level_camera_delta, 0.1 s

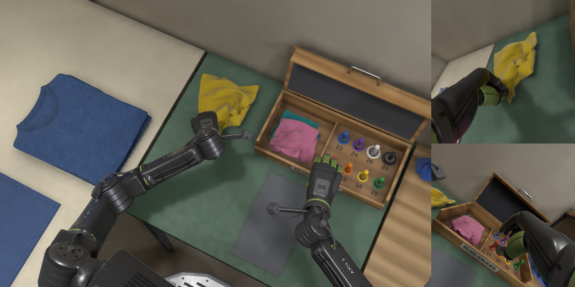R 210 1368 423, 14 88 46, 25 -48 84, 31, tips 15 24 124, 21 70 125, 4 70 125, -13 70 122, -27 73 110. L -77 1508 592, -2 100 2, 17 2 -98, 0, tips 15 -45 125, 21 -56 127, 5 -45 124, -12 -47 122, -28 -49 110. Base. Camera 2371, -4 94 35, 100 4 0

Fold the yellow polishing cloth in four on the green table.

R500500500500500500501t500500500m500500500r500500500l500500500 L500500501500501500501t505464480i498523489m500508495r500500500l500500500
